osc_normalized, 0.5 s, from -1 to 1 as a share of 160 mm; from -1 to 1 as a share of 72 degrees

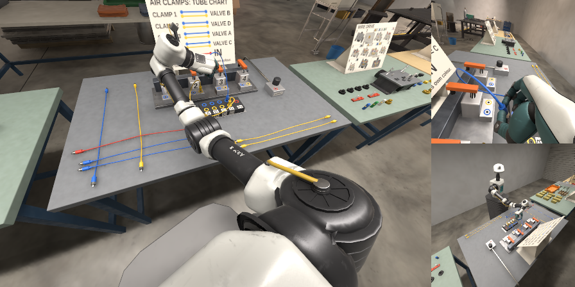R 621 -421 153, 29 -44 -85, -54 -81 23, 2, tips 18 34 106, 18 58 108, 6 45 63, -10 43 56, -22 42 51. Base. Camera 103 -49 503, 43 -38 -82, -59 -80 6

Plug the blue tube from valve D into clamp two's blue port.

[0.191, 0.298, -0.230, -0.081, -0.269, -0.120, 1.00, 0.000, 0.000, 0.000, 0.000, 0.000, 0.000, 0.000, 0.000, 0.000, 0.000, 0.000, 0.000, 0.000, 0.000, 0.000, 0.000, 0.000, 0.000]
